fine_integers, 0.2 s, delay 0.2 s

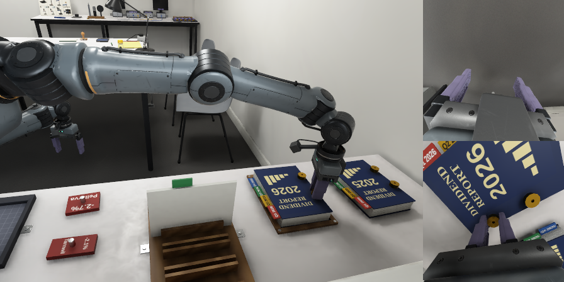R 124 -907 806, 0 0 -100, 100 -9 0, 25. L 491 44 635, 0 0 -100, 0 -100 0, 94. Base. Camera -473 -604 1310, 86 1 -52, 5 -100 5
12386,-90676,80649,23196,21160,21,2475,49056,4371,63482,-31416,0,-1,9400,0,0,0

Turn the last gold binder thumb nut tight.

12418,-90689,80753,23187,21171,21,3475,49070,4387,63464,-31416,-1,0,9400,16,6,-1
